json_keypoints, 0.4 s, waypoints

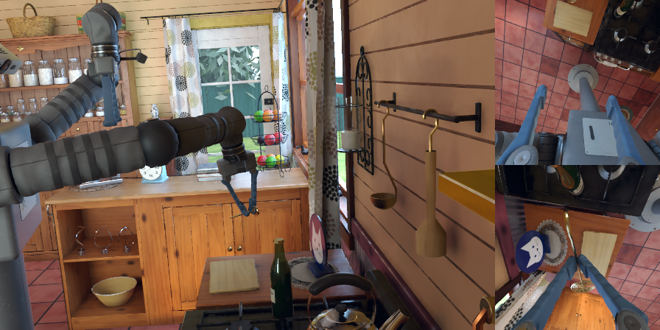R 652 88 1010, 19 9 -98, -98 -9 -19, 3. L 312 136 1288, 0 0 -100, -6 -100 0, 124. Camera 366 -1252 1382, 21 96 -18, 97 -22 -7
{"right": {"points": [629.3, 77.7, 1127.8, 662.8, 89.0, 1012.6, 640.3, 87.0, 1008.1]}, "left": {"points": [312.2, 136.2, 1407.8, 307.7, 64.0, 1288.0, 316.5, 207.7, 1287.7]}}

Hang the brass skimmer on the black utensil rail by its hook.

{"right": {"points": [644.6, -34.0, 1221.7, 704.4, -49.3, 1118.3, 687.9, -58.7, 1112.1]}, "left": {"points": [312.1, 135.9, 1407.9, 307.6, 63.8, 1288.0, 316.4, 207.6, 1287.8]}}
